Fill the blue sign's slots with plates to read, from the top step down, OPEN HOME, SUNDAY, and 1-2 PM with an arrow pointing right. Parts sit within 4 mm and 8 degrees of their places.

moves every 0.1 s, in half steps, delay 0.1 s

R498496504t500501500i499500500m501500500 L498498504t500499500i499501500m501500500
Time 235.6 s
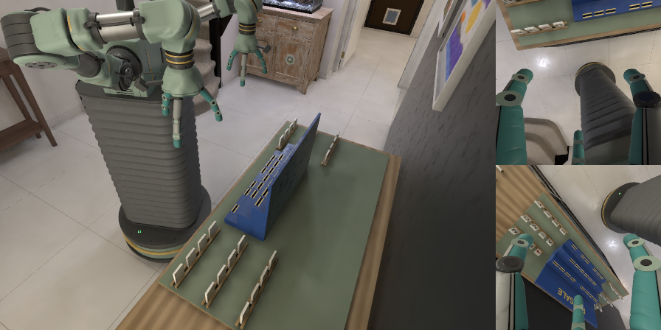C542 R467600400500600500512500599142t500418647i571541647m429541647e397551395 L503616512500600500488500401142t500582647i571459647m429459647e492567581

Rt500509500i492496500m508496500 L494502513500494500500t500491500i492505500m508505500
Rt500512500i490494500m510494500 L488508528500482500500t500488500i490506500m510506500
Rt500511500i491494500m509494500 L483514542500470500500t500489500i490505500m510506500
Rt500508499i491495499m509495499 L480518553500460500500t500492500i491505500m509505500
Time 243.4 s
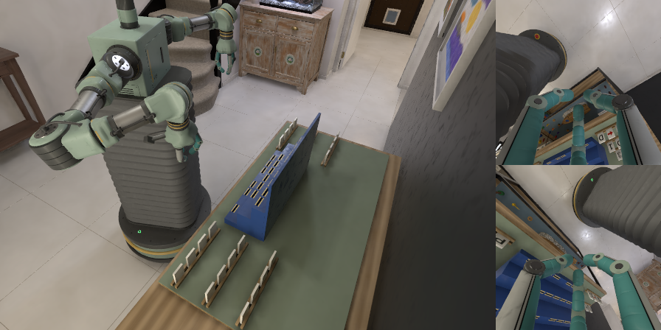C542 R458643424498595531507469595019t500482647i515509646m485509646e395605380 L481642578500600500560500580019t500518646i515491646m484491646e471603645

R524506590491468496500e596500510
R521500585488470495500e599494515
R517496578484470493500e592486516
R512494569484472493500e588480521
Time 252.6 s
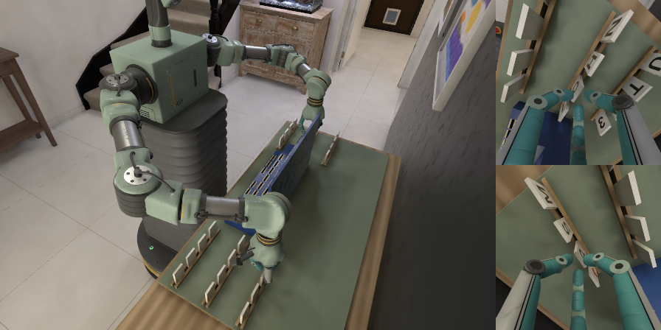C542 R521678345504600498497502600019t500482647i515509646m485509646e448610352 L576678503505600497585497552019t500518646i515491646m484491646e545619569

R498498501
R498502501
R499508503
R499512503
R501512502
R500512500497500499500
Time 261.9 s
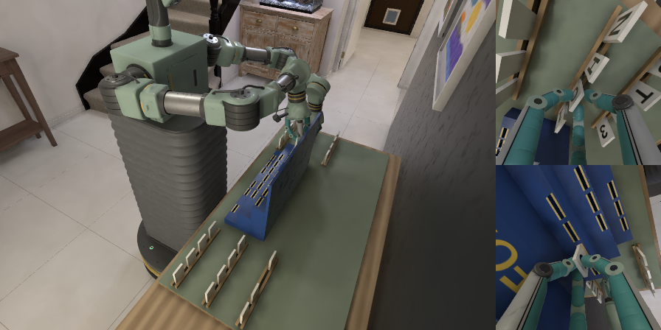C542 R554651459521597489498512599002t500492646i511506647m494502646e499595410 L576684503505600497585497552019t500518646i515491646m484491646e545622569

hold
hold
Rt500511494i482489489m514494491 Lt500496500i496502500m504502500
Rt500504496i489494493m506498495
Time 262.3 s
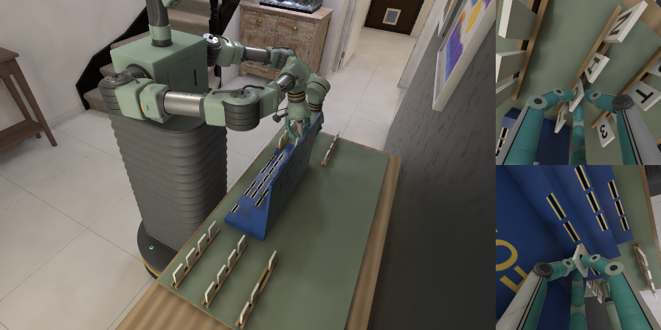C542 R554651459521597489498512599002t500492646i511506647m494502646e499595410 L577684503505600497585497552019t500518646i515491646m484491646e545622569

Rt500495499i499499497m496504499 Lt500496500i496502500m504502500
Rt500491501i504502500m491507501 Lt500496500i496502500m504502500
Rt500490501i505503500m491508502 Lt500496500i499500500m504502500
Rt500492501m492507502 Lt500501500m505503500
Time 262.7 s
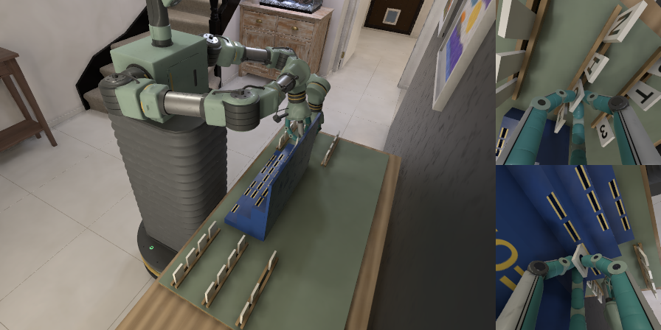C542 R555652459521597489498512599012t500486646i513507646m488506646e499595410 L577684503505600497585497552010t500513646i512493647m488494647e545622569

Rt500497500m497503500 Li500500499m505503499
Rt500501500i500501500m499500500 Lm506503499
Rm501499500 Lt500499500i497502499m503501499
Rt500501500i499500500 Lt500493497i491505495m508504495
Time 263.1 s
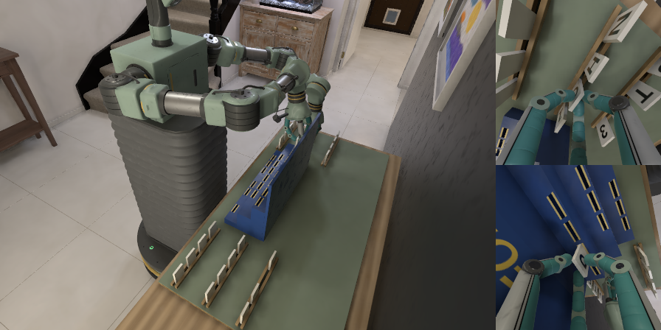C542 R555652459521597488498512599021t500481647i516510646m484510647e499595410 L577684503505600497585497552009t500514646i513493647m492496647e545622569

Lt500489495i485509492m513507491
Lt500488494i482510490m516508489
R497492499 L497492499i483509490
R495478498 L497480499
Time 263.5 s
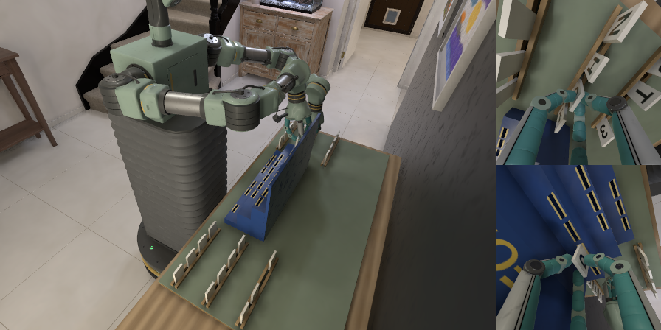C542 R555652459521597488498512599020t500482647i515509646m484509647e499594410 L577684503505600497585497552002t500510645i511495646m494499645e544622569

R489462492 L496462497m514506491
R474452478 L491438496
R456454456501500502500 L484416491499498498500m514505491
R435468426 L468394479498498496500
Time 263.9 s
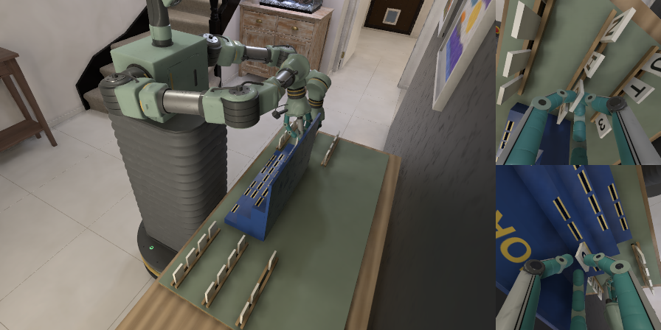C542 R553646458521597488498512599020t500482647i515509646m485509647e498591409 L576678503505600497585497552002t500509645i511494646m494499645e545620569

R421484404502500504500 L449386461497500495500
R415498389502500504500 L432388446497500495500
R414506383503500505500 L422398428499500494500
R416512379503500505500 L420408416497500495500
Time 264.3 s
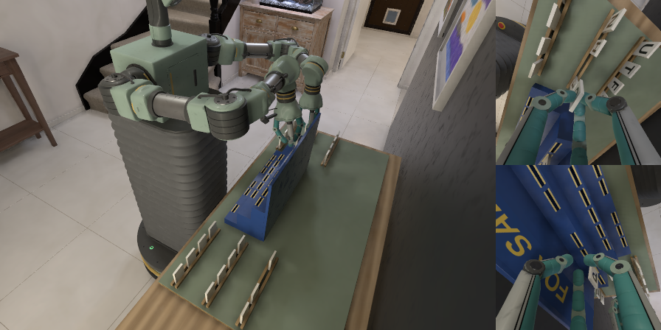C542 R541644443520597489498511599020t500482647i515509646m485509647e491589393 L569661496508600496585496553002t500509645i511494646m494499645e547612567

R420514377503500505500 L424420407497500495500
R423514375503500505500 L438432402497500495500
R426516376502500508500 L456448403497500495500
R428518375 L481466415
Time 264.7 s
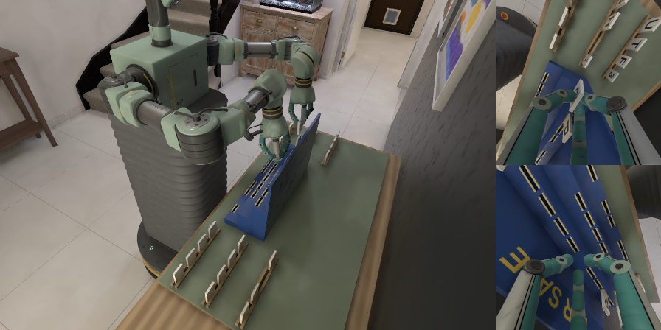C542 R529646423518598491497509600020t500482647i515509646m485509647e478591374 L558648482511599494585494553002t500509645i511494646m494499645e551606555

R430520374502500508500 L498484433
R431522373504500507500 L508496457
R433524372 L509502475
R434526374503500505500 L508504489i483510489m515504491
